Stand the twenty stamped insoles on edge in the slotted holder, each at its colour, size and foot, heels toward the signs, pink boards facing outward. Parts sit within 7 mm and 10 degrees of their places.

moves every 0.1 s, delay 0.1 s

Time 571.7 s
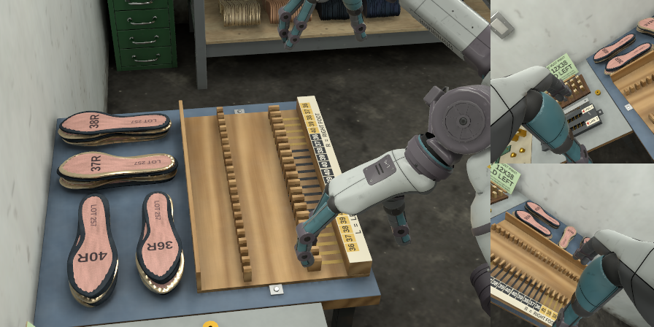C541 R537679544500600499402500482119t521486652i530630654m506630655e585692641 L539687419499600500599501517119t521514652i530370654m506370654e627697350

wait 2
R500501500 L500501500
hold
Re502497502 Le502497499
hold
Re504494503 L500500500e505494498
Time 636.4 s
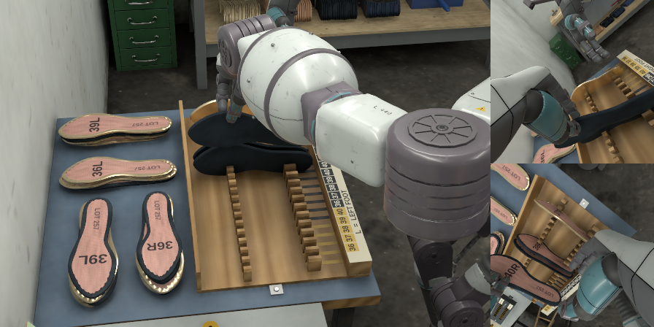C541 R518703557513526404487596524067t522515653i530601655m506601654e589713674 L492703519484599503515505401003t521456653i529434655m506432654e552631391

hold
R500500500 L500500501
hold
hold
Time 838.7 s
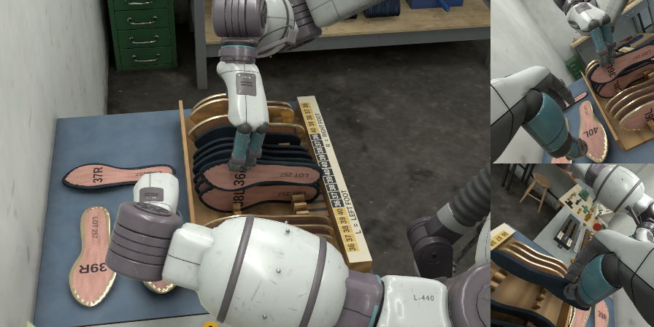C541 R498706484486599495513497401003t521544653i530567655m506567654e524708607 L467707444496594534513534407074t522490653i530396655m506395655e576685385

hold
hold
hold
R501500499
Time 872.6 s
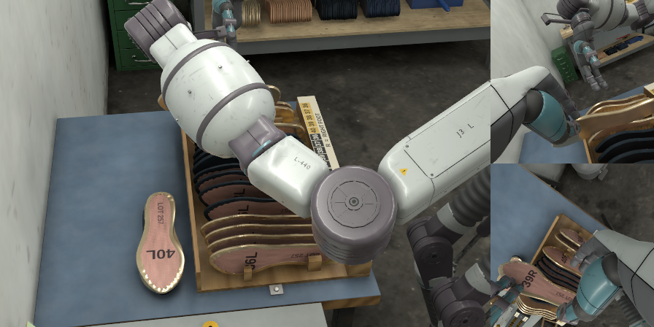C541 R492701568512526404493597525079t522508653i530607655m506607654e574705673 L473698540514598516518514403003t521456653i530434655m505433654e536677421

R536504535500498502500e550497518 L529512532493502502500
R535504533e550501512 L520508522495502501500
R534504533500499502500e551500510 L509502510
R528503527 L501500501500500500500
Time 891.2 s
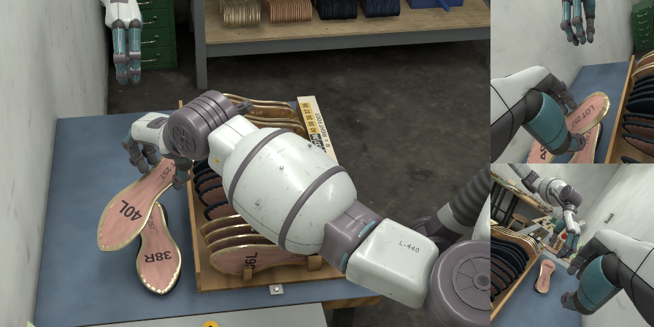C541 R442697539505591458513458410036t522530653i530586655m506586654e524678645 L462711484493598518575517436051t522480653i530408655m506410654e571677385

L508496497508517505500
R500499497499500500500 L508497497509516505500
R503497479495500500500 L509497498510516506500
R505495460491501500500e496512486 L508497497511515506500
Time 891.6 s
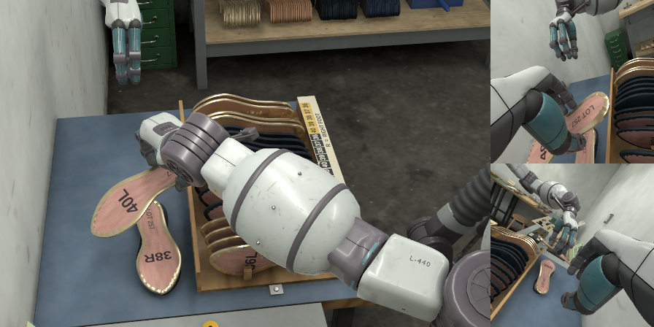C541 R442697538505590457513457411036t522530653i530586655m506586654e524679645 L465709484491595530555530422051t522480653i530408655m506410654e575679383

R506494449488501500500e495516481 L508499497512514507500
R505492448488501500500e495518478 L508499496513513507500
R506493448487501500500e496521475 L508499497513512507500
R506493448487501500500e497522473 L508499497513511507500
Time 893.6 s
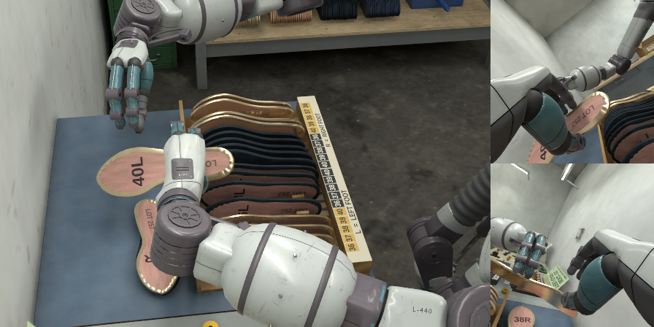C541 R448698500506568426484428433036t522530653i530586655m506586654e527699631 L474707483490568573507573433051t522480653i530408655m506410654e582703393

hold
hold
hold
hold
R500508493501500499500t500504500i500495500m500497500
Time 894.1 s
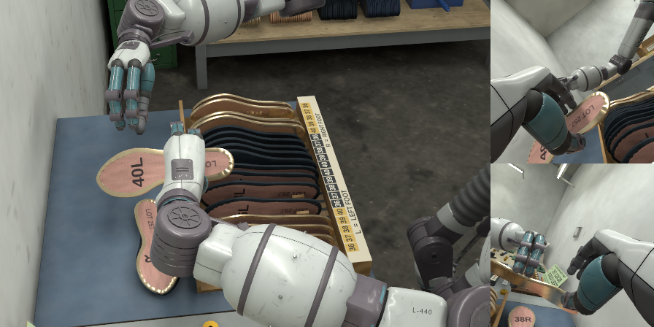C541 R448698500505567426483428433036t522530653i530586655m506586654e529700632 L474707483490568573507574433051t522480653i530408655m506410654e582703393

R500515485t500505500i500494500m500495500
R500517482t500505500i500494500m500495500e496504489
R500512486t500504500i500494500m500495500e497503492
R500509491t500504500i500494500m500495500
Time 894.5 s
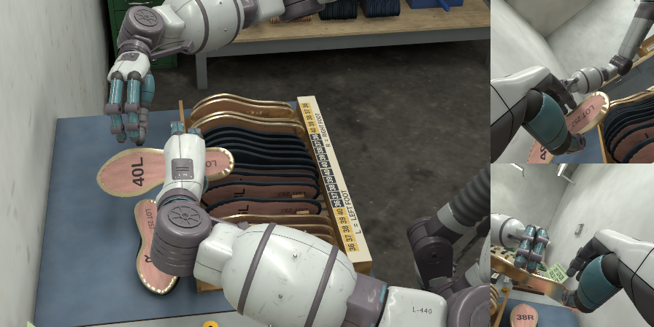C541 R449703495506568427482428432027t522534653i530580655m506582654e528702629 L474707483490568573507573433051t522480653i530408655m506410654e582703393

R501508492t499504500i500493500m500495500
Rt499504500i500493499m500495500
Rt500504500i500493499m500495500
R500500500t500504500i500494500m500495500
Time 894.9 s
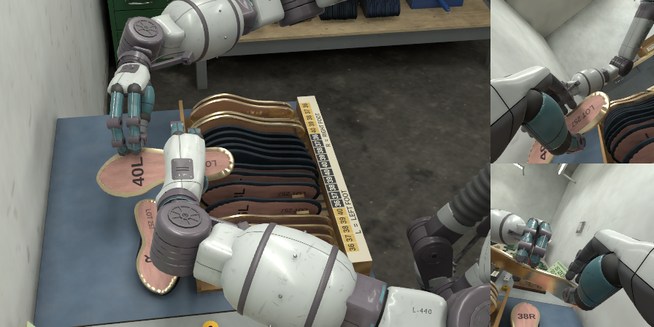C541 R449706492506568427482428433015t521539653i530572655m506576654e528703627 L474707483490568573507573433051t522480653i530408655m506410654e582703393

Rt500505500m500495500
Rt500505500m500495500
Rt500499500i500500499m500495500
Rt500499500m500495500 L500500500t501483497i499514497m500503499
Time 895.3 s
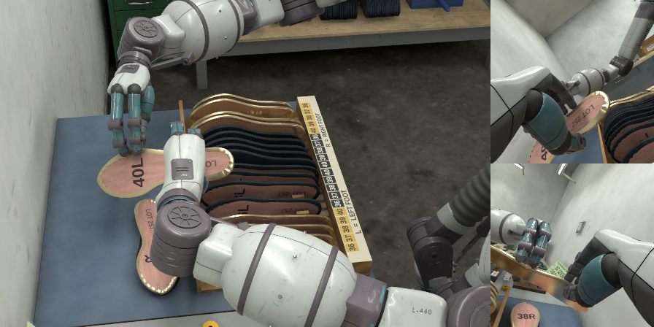C541 R449706492506568427482428432006t521543654i530568655m506570655e528703627 L474707483490568573507573433051t522480653i530408655m506411654e582703393

Rt501508498i500493498m500499499 Lt500494500i500505500m500501500
Rt501516495i500490497m500499498 Lt500501500i500499500m500499500
Rt502520494i499488496m501498498
Rm501496498 L500498498i500499500m500498500
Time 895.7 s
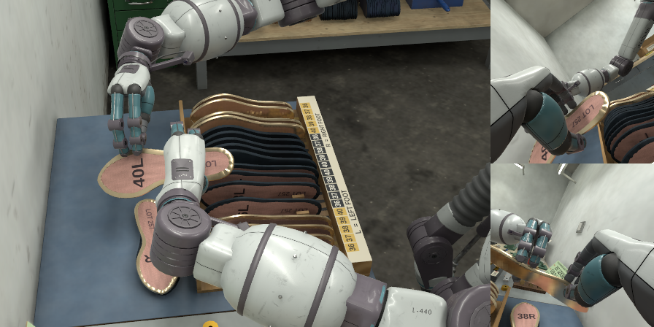C541 R449706492506568427482428432004t521543653i530567655m505568654e528703627 L474707483490568573507573433053t522482654i530407655m506410654e582703393

Ri499488496 L501489488t500501500m500498500
Rt502517495 L502480476t500502500i500497500m500496500e505485487
L500478465496500500500t500505500i500493499m500492500
R503499499502500500500 L497485460491500499500t499506499i500491499m500489500
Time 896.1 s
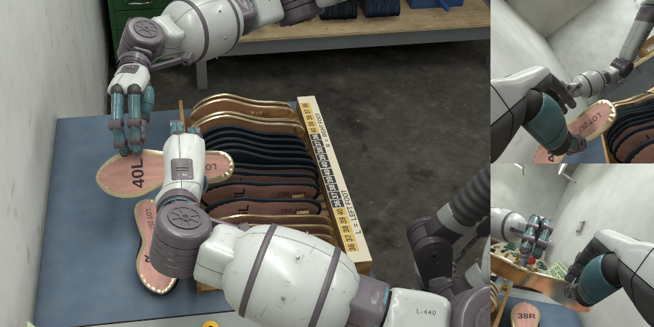C541 R449706492506568427482428433003t521544653i529567655m506569654e528703627 L474703478490568573507574433056t522483654i530405655m506408654e583701390

R514499495507498502500 L492497461486499498500t499504500
R525497491512496505500 L489506465483499497500t499501500
R533496488515496506500 L487511468482500497500e488473492
R534497488516496506500 L488512468481500497500
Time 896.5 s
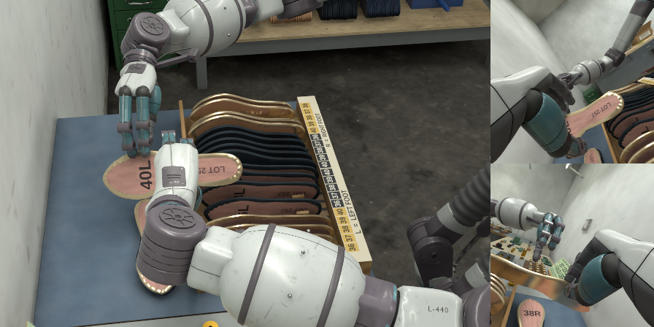C541 R454706490505574433486434426003t521544653i530567655m506569654e526698629 L472701462491579560510561421071t522488653i530397654m506397654e582690385

R535496488516495506500e485463511 L487512467481499498500
R534496488516495505500e484463506 L488512470482499498500
R534496488515496505500e484465501 L493508481488500498500
R534496488515496505500e484467496 L497502493
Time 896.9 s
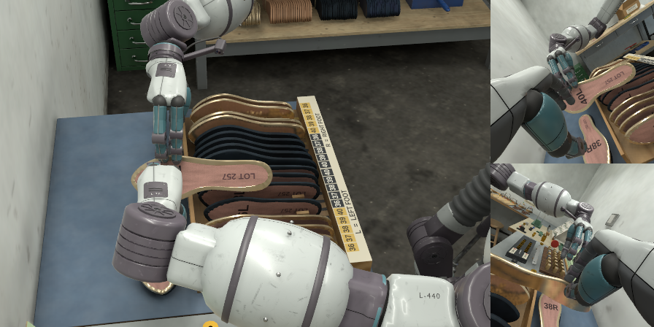C541 R468705486501588452496452412003t521544653i530567655m506569654e520684634 L467707448495592538512538409071t521488653i530397654m506397654e577681383

R535496488516495506500 L500500500499500500500
R535496487516495506500
R535497487516495505500
R534497487516496505500t503517495i500487495
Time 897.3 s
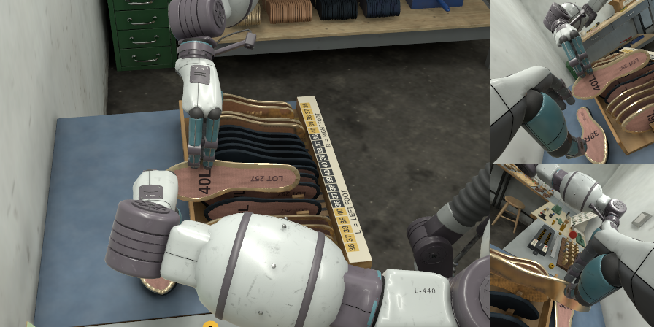C541 R482704483494596472505472404003t521544653i530567655m506569654e514671631 L467708446496594534513534407071t521488653i530397654m506397654e576680383

R534497487516496506500
R533498488515496505500e484474473
R521499492510497503500e489482481
Re496492492
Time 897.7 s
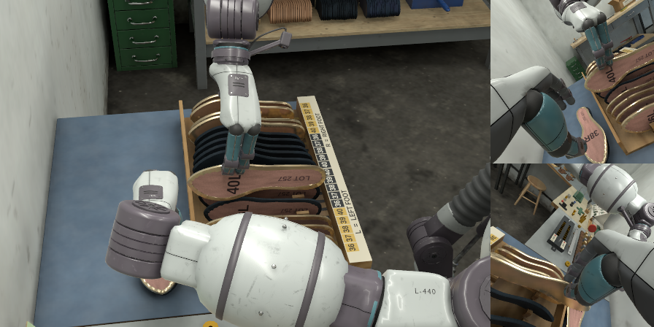C541 R496704479486599493512495401003t521544654i531566655m506569655e507661621 L466708446496594534513534407071t521488653i530397654m506397654e576680383

hold
R499499501
hold
hold
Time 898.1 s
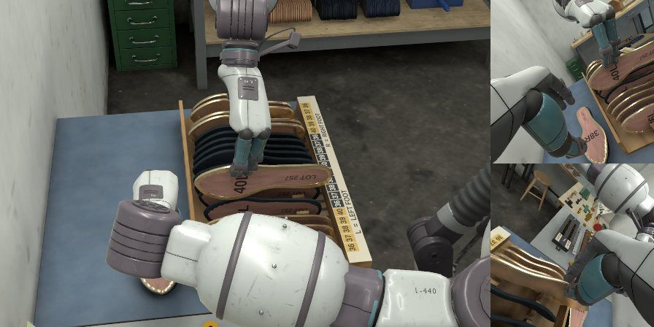C541 R498704479485599496513498401003t521544654i531566655m506569655e506659619 L466708446496594534513534407071t521488653i530397654m506397654e576680383

hold
R501500498
Rt504517495
hold
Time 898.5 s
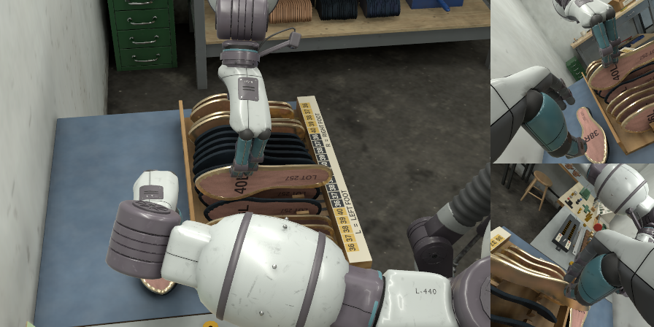C541 R498704478485599496513498401003t521544654i531566655m506569655e506659619 L467708446496594534513534407071t521488653i530397654m506397654e576680383

hold
R504505501496503504500 Lt500496500i500504500m500503500
R507512500493507507500 Lt500492500i500508500m500507500
R507521501 Lt500489500i500510500m500510500
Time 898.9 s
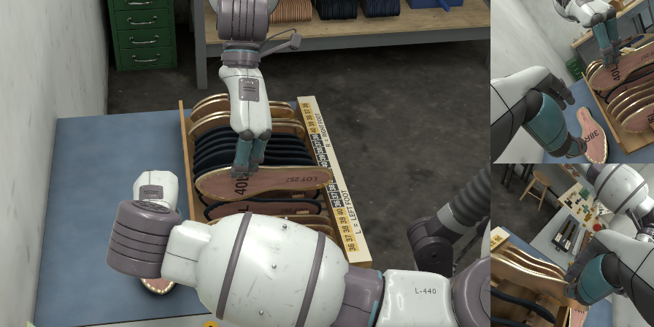C541 R498704478484599495512497401003t522544654i531566655m506569655e507660620 L466708446496594534513534407069t521487653i530397654m506397654e576680383

R503525500498502502500 Lt500489500i500511500m500511500
R500525500 Lt500490500i500510500m500510500
R500521499e502509501 Lt500499500i500501500m500501500
R500514500499499500500 Lt500492498i500505499m500502499
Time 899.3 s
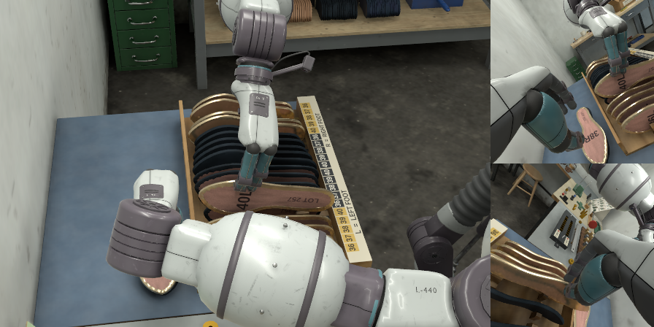C541 R500714478479597491507493401003t522544654i531566655m506569655e509667622 L467707446496594534513534407043t521474653i530411654m506410654e576680383

R500512500500498500500 Lt500499500i500502500m500502500
R500512501 Lt500501500i500499500m500500501
R501514500500499500500 L500500500t500494499i500503500m500502500
R500514500 Lt500500501i500500501m500501500
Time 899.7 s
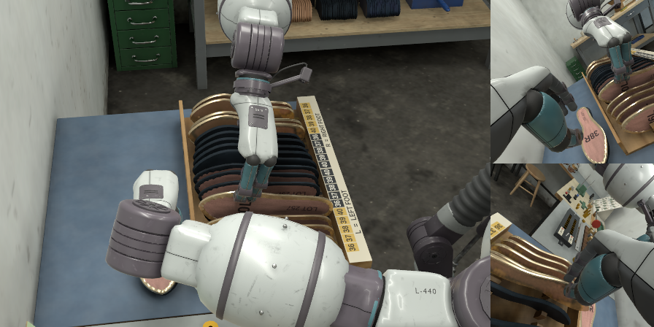C541 R500719478479597491509492401003t522544654i531566655m506569655e510670622 L467707446495594534513534407038t521471653i530413654m506412654e576680383

R500513500 Lt500496500i500502500m500502500
R500507500 Lt501490498i500507499m500505499
Lt500501500i499500500m500501500
Li500498500
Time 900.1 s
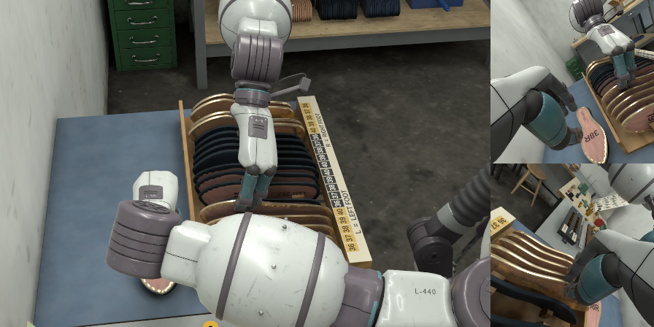C541 R500724478479597490509492401003t522544654i531566655m506569655e511673623 L466708446496594534513534407030t522466653i530416654m506414654e576680383

R500500500
hold
Rt504517494i498486494m500496498
R499500500
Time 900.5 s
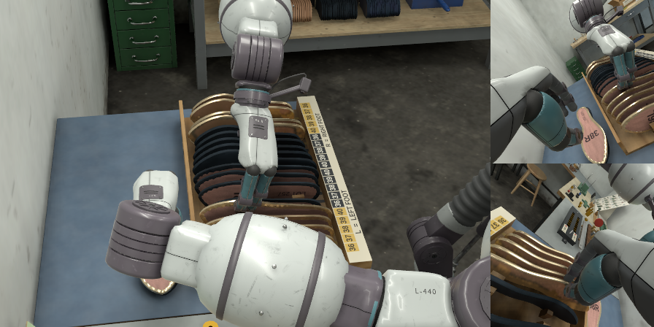C541 R500724478479597490509492401003t522544654i531566655m506569655e511673623 L466708446496594534513534407035t521470653i530414654m506414654e576680383

R499500501
hold
hold
hold
Rt502509497i500493497m500498499 L505497501499493498500
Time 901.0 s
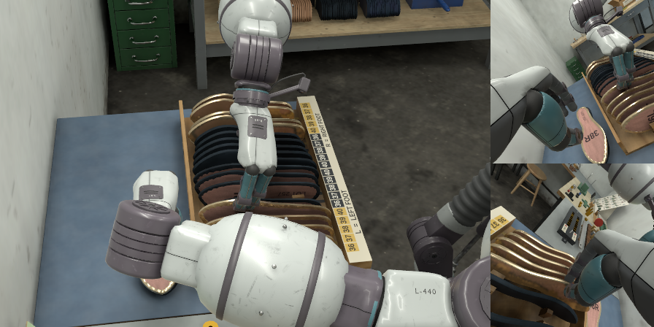C541 R500724478479597490509492401003t521544653i529566655m506568654e511673623 L466708446496594534513534407035t521470653i530414654m506414654e576680383

Rt500500501i500499500m500499500 L510493502498486496500
Rt500499500i500501500m500501500 L513490502497482495500
Rm500501500 L513490502498482495500
R500500500t500500499i500501499m500502499 L513492503498482495500
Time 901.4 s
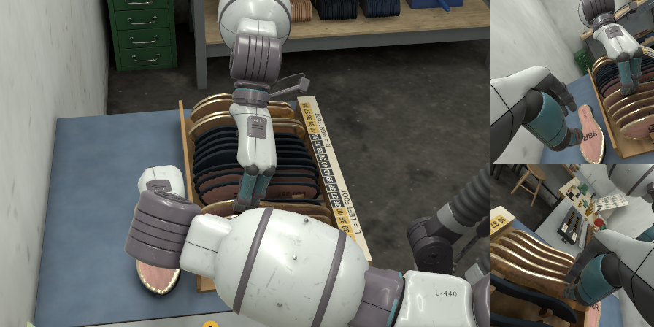C541 R500724478479597490510492401006t521542654i529567655m506569655e511673623 L469705446495595531529531409035t521470653i530414654m506414654e583678378

Rt500499500i500501500m500502500 L512492503498483495500
Rt501496500i500505500m500505500 L511491502498483495500e522482485
R500497500t501493500i500511500m500508501 L512491502498483495500
R500484500t500491500i500513500m500510500 L512491502498482495500
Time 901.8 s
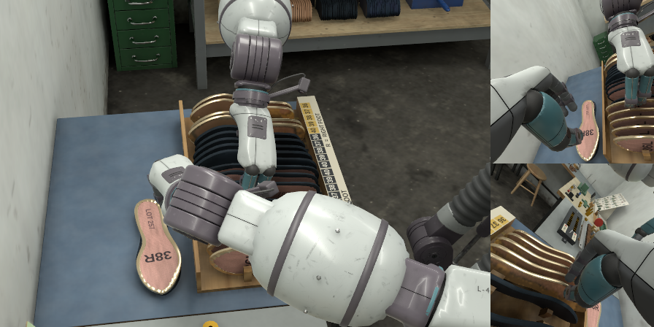C541 R499725478479597490509492401010t521541654i529570655m506572654e511673623 L474702447495596527553525419035t521470653i530414654m506414654e592672372

R499471501500501500500t500490500i500513500m500511500 L513493503497482495500
R491469506500507499500t500490500i500511500m500511500 L512491502497483496500
R484478512499513498500t500490500i500510500m500511500e500488510 L511491502498484496500
R478491516499517497500t500489500i500510500m500511500 L507495502499489497500
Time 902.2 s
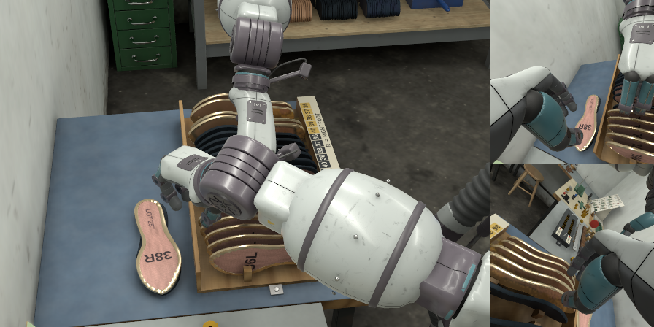C541 R498715479479597491506492400036t521529654i529585655m506585655e510668624 L480699448496598522573518434035t521470653i530414654m506414654e600665368

R476500517499518497500t500489500i500511500m500511500
R475506517499519497500t500489500i500511500m500511500 L499500500
R475507516499519498500t500490500i500510500m500509500
R476506514499519498500t500494500
